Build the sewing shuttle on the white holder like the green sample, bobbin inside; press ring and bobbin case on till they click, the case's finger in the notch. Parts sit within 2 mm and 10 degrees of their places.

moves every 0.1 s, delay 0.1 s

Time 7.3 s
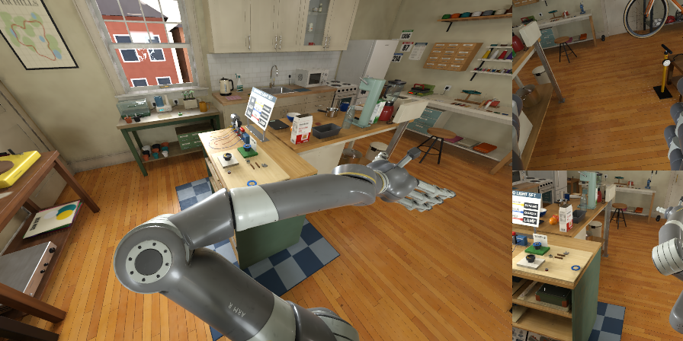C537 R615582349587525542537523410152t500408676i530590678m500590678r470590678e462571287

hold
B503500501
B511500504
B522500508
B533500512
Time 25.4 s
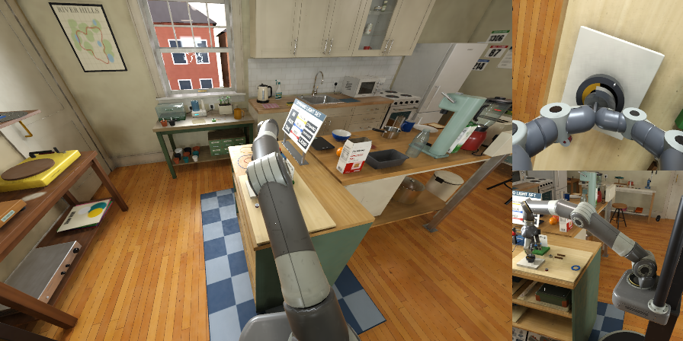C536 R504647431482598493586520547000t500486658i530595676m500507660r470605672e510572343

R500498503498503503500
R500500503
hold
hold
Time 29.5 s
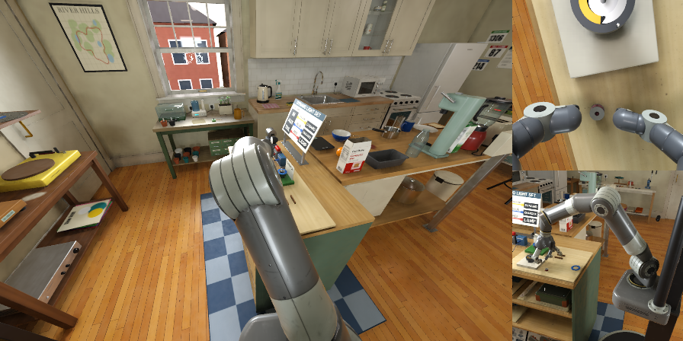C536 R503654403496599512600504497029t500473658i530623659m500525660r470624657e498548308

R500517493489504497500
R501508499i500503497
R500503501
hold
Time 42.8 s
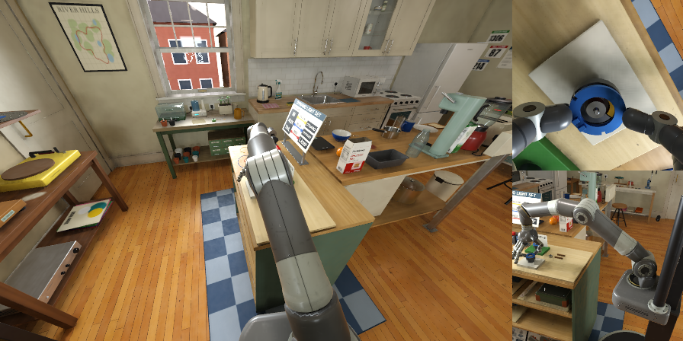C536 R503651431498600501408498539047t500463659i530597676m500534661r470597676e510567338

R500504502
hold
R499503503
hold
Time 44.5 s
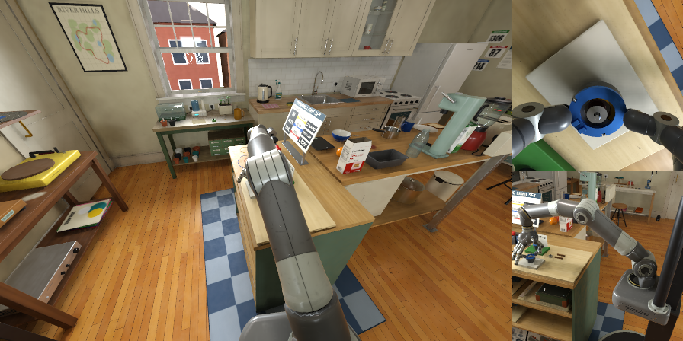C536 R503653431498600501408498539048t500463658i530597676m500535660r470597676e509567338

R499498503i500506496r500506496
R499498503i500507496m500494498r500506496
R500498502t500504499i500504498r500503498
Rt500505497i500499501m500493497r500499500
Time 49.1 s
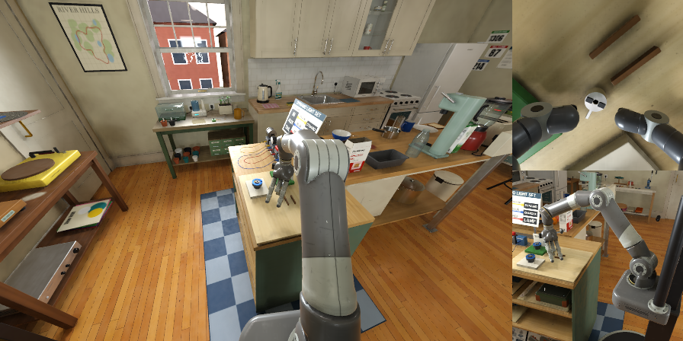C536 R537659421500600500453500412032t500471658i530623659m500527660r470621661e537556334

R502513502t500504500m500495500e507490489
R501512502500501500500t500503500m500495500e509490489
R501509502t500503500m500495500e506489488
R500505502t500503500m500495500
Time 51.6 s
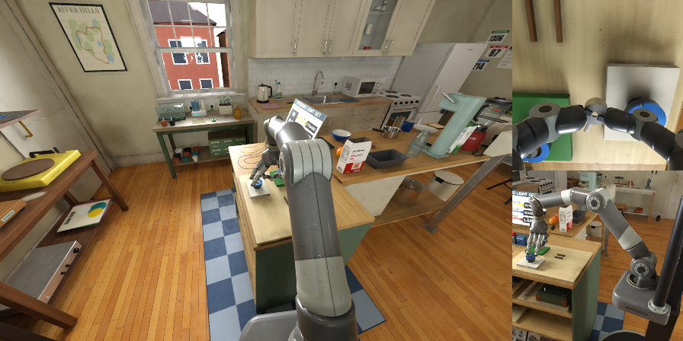C536 R522641426500600500401500483015t500477658i530605671m500516660r470601673e529557333

R482497507500531500500i500493504r500495502
R482498508500530500500
R482499507500530500500i500496502
R483501507500530500500
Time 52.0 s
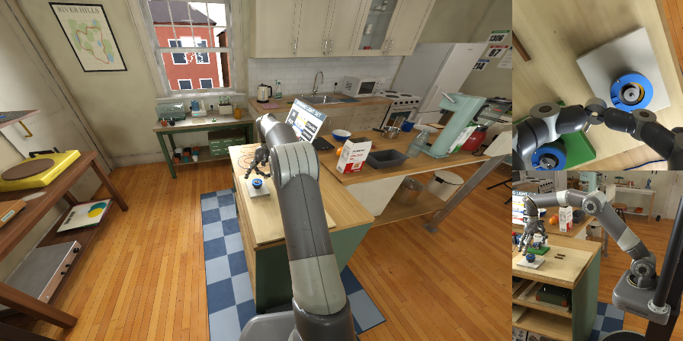C536 R514640428500600501405500531015t500477658i530597676m500516660r470596676e523559335

R482504508500530500500e485493489
R482507509500530500500e484494488
R483513507501525501500
R488518506501517501500
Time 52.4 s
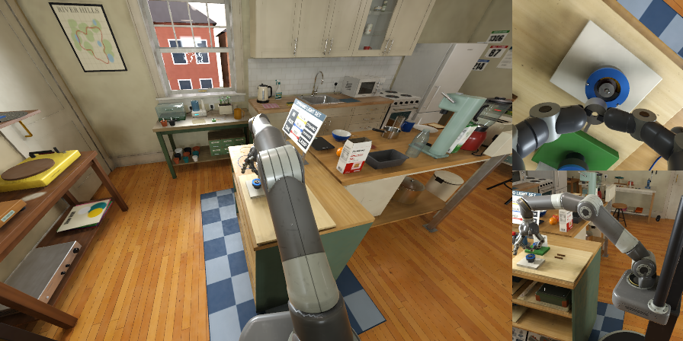C536 R506642430500600501429500570015t500477658i530595676m500516660r470595676e516563337

R493514505500509500500
hold
Ri500499500m500495497
Rt500502498i500501499m500497498r500501500
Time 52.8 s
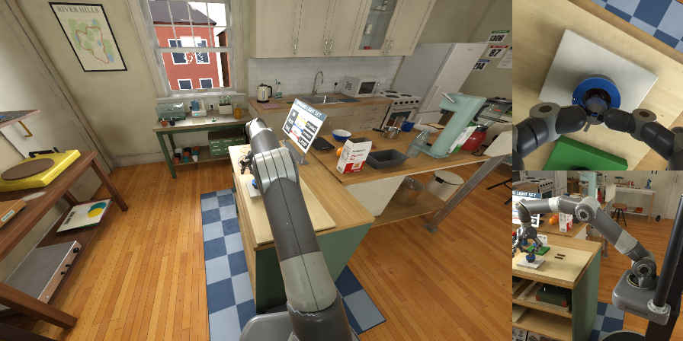C536 R503646431500600501438499579015t500477658i530595676m500516660r470595676e513565338

Rt500502499i500506497r500506497
R499504503499499498500i500510495r500509495
R499506503498498496500i500510495m500497499r500510495
R499507503i500508495r500508496
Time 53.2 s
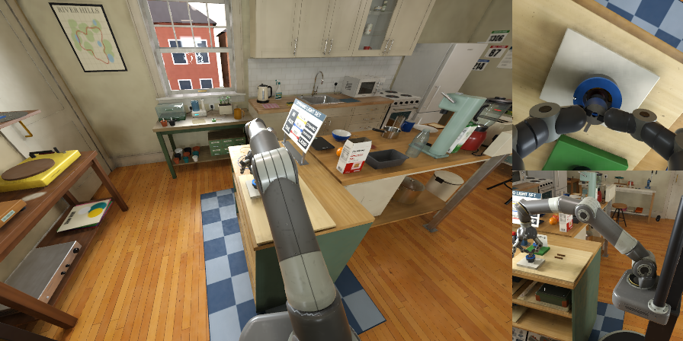C536 R503647431502600500437501578015t500477658i530602673m500516660r470601673e513566338

R499506503500500498500
R500504502500500499500i500504498r500503498
R499505502
R500506503
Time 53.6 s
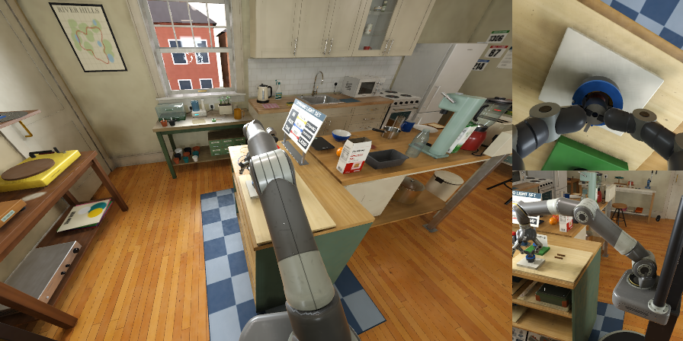C536 R503649431504600500437503577015t500477658i530609669m500516660r470608669e512568339

R500505503
R500505502i500499500m500496499r500499501
Rt500504498i500498501m500496499r500497502
Ri500496502m500496499r500494503
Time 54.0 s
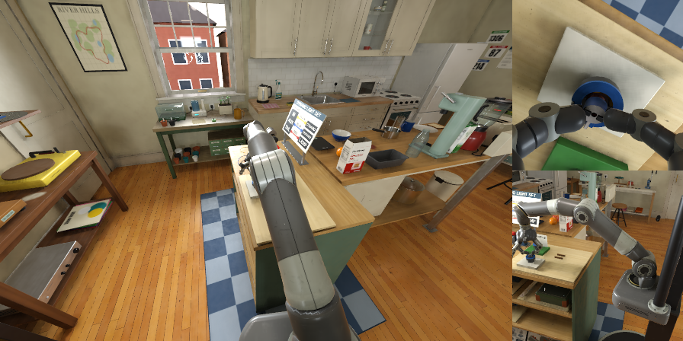C536 R503650431504600500437503577015t500477658i530609669m500515659r470609669e512568339

Rt500505497i500493504m500495499r500494504
R499504503i500492504r500493504
R498503503502501497500i500492504r500493504
R498501502505502493500t500506497i500493503m500494499r500495502
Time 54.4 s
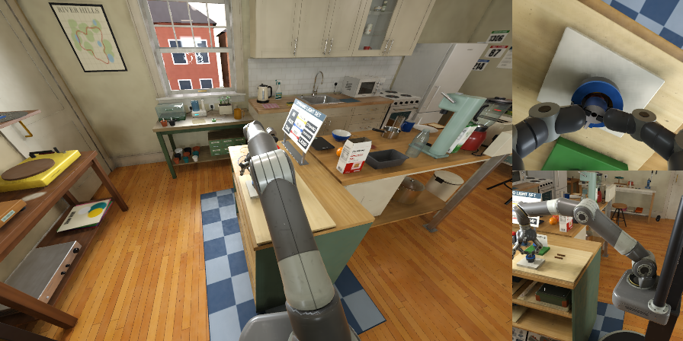C536 R503650431505600500437503578015t500477658i530601673m500516660r470602673e511568339

R498498502505501494500m500493497r500496501
R498499502i500497502m500492496r500497501
R500503503t500504499m500494497
R500504503t500503499i500503499m500496498r500503499
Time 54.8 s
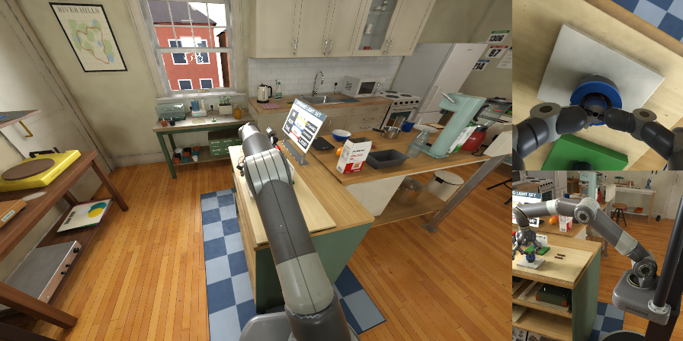C536 R503650431511599505438503579015t500478658i530596676m500516661r470596675e508566336

R499503502i500507496r500507496
Ri500510495r500510495
R500502502i500509495r500509495
hold
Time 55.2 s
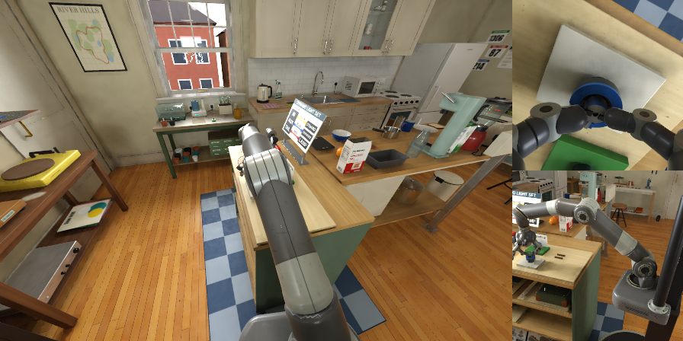C536 R503650431511599505438503579015t500478658i530604672m500516661r470604672e508566336

Ri500504497r500504498
hold
hold
R499501502503500498500
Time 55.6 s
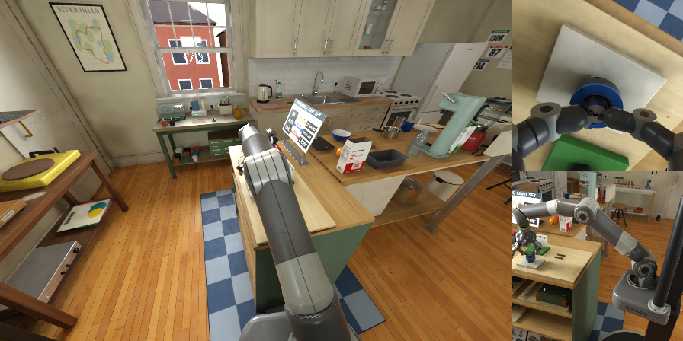C536 R503651431511599505438503579015t500478658i530608669m500516661r470609669e508566336

R499501502507500496500
R499502501506499496500m500495497
R499503502i500498501m500494497r500498501
R501504503m500495498
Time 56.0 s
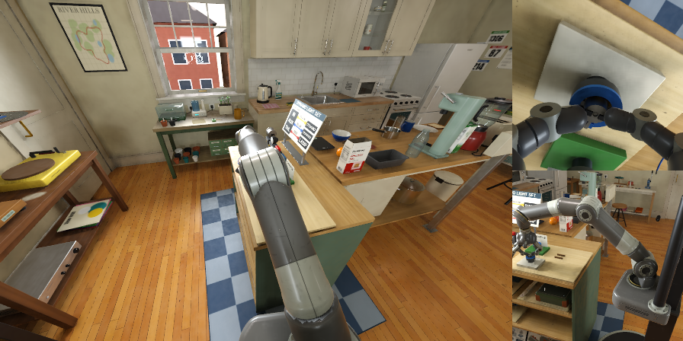C536 R503651431515598512438500578015t500478658i530609668m500516661r470609669e506563333

R500504503i500499501r500499500
R500503502m500495497
Ri500501500
Ri500499500m500494497
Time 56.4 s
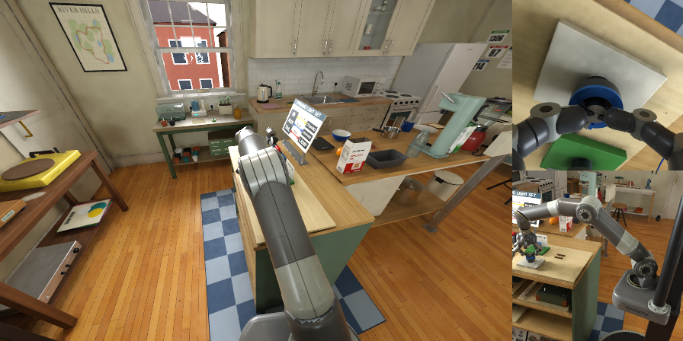C536 R503651431515598513438500578015t500478658i530608669m500517661r470607669e506563332

Ri500497502m500493497r500498502
Rt500504498i500496502m500492496r500496503
R500505503t500507497m500487493r500496502
R500508503500500500500t500511495i500496502m500481489r500496502
R500511502t500512494i500495503m500479488r500495502
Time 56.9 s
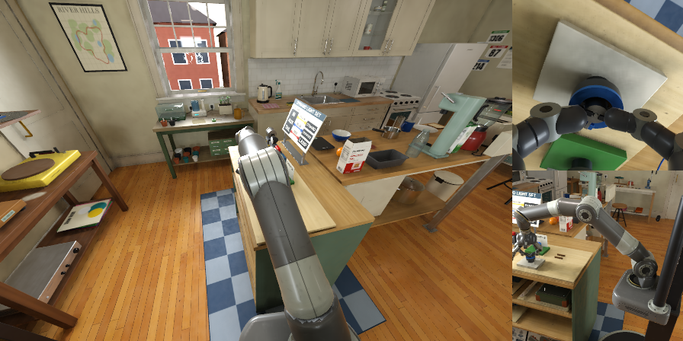C536 R503652431516598513438500578015t500478658i530604671m500517661r470604672e506563333

R499514502i500494504r500494503
R500516503i500494503r500494503
R500518503i500495502r500495503
R500518502
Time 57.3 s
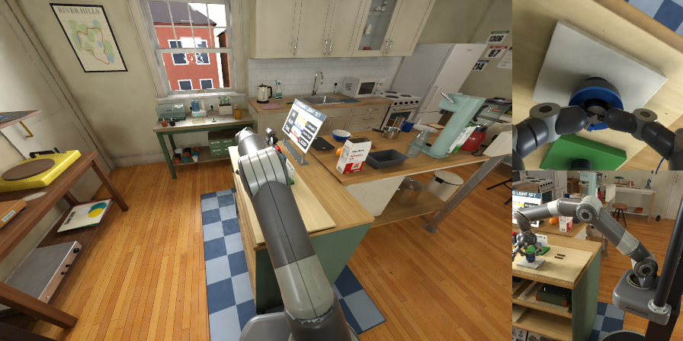C536 R503652432515598514438499578016t500478657i530599675m500517660r470598674e506563333

R500518502
R500514502
R500508502
R500504502
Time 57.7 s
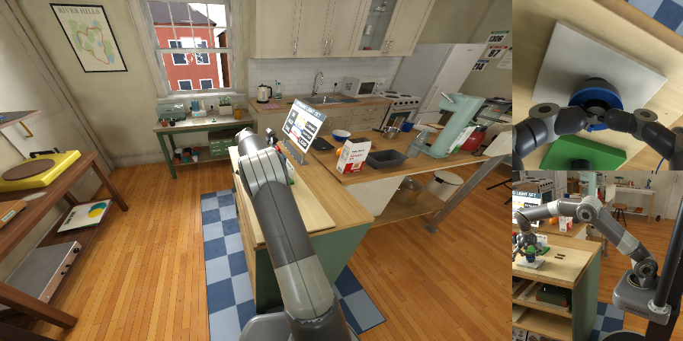C536 R503652432516598514438499578016t500477656i530595676m500517659r470596676e506563333

R500501502
R500500502
R500499503
Rt500510495i500498501m500483491r500498500
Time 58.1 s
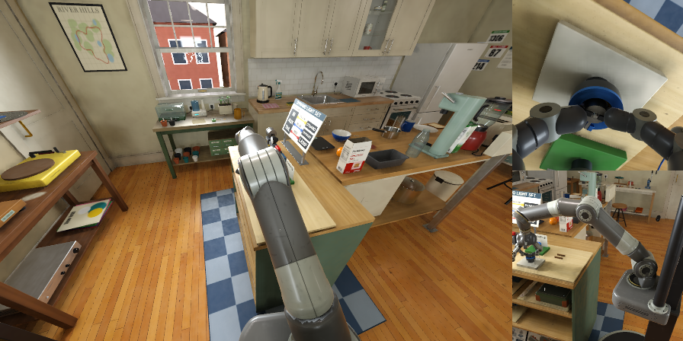C536 R503652431515598513438500578015t500478658i530595676m500516661r470595676e506562332

Rt500507496m500489494r500498501
R500500502t500507497m500490495r500499500
Rt500508496m500488493
Ri500501500m500489494
Rt500503499i500501500m500495498
R500499502t500499500i500500499m500501500
Rt500498500i500499500m500502500
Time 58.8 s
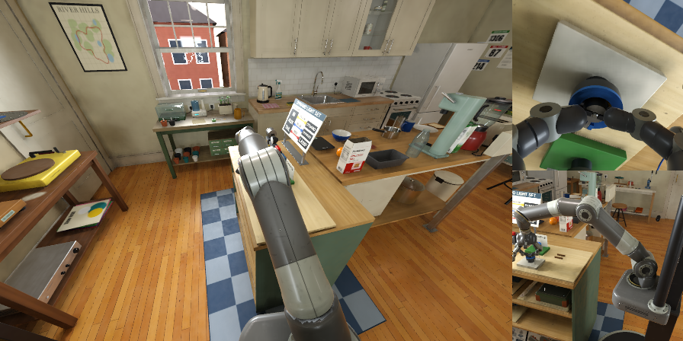C536 R503651431515598513438500578015t500478658i530595676m500516661r470594676e506562332

R500498503t500496500m500504500
R500492502t500494500i500504498m500507500r500504498
R500485502501500500500t500489500i500517491m500513499r500515492
R500475498508500502500t500493500i500520489r500517491e502465462
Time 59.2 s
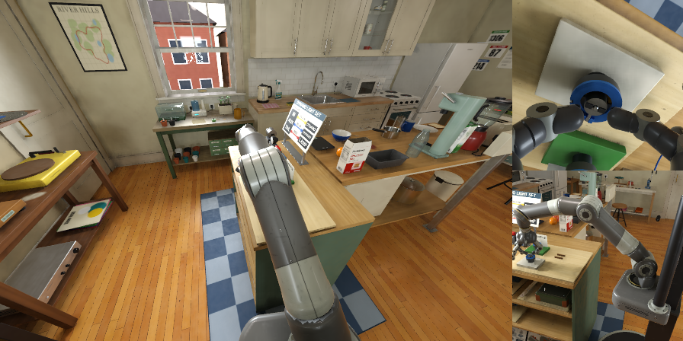C536 R503648431515598513438499578024t500473658i530596675m500521661r470595676e506562332

R501468492516500503500i500517490m500507499r500521487e507450440
R503467487522500504500i500516489r500517488e516445428
R504472486524500505500r500512491
R503476487523500505500i500508493r500508494
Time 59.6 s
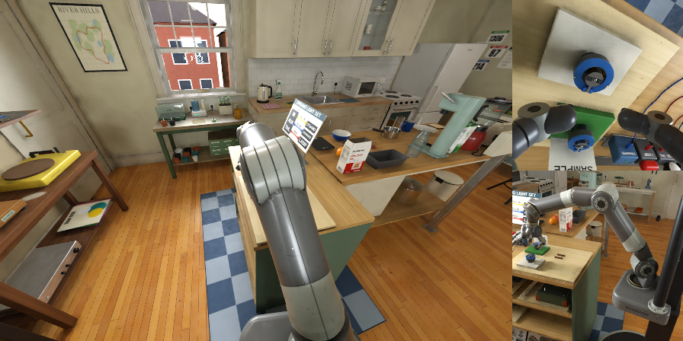C536 R504634428510592539438475575039t500468658i530619662m500530660r470619662e509548315

R501476489518500504500i500503497
R501479492511500502500t500501500
R501489498505500500500
hold
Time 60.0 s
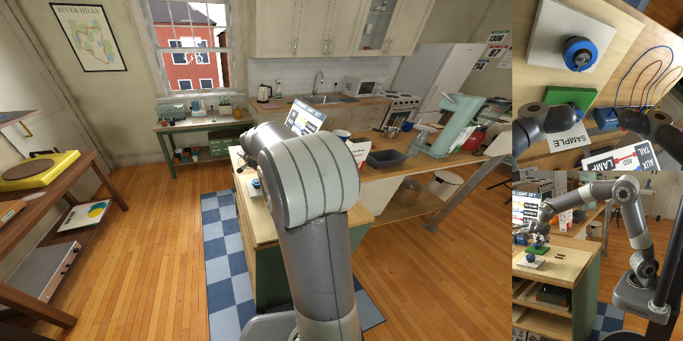C536 R504624423505580559440455566039t500468658i530624657m500530660r470625657e516536296

hold
hold
hold
hold
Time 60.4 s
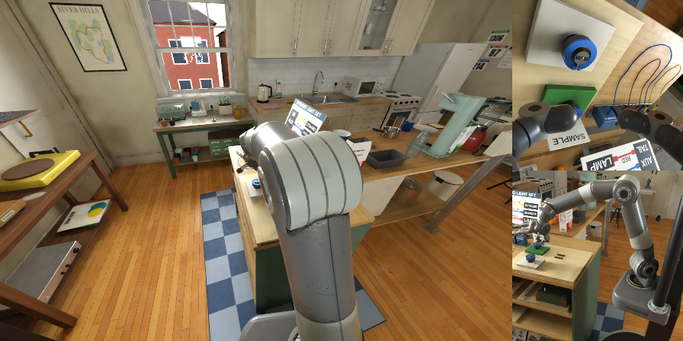C536 R504623423506580560440455566038t500468658i530624657m500530660r470624657e516536295

hold
hold
hold
hold
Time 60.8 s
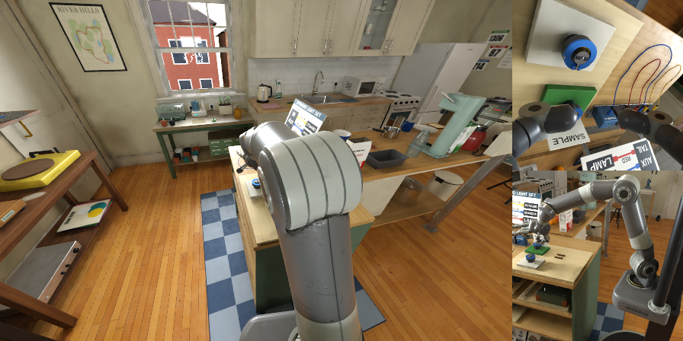C536 R504623423506580560440455566038t500468658i530624657m500530660r470624657e516536295

hold
hold
hold
hold
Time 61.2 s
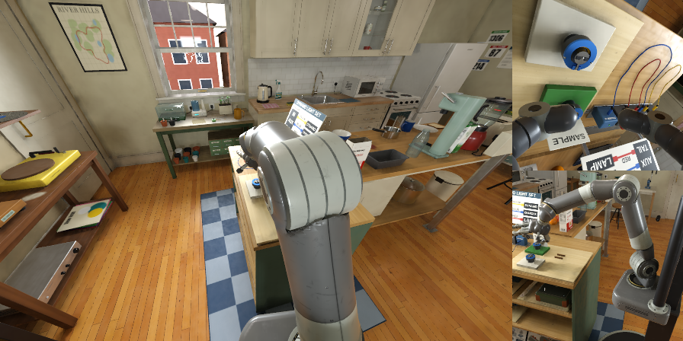C536 R504623423506580560440455566038t500468658i530624657m500530660r470624657e516536295

done
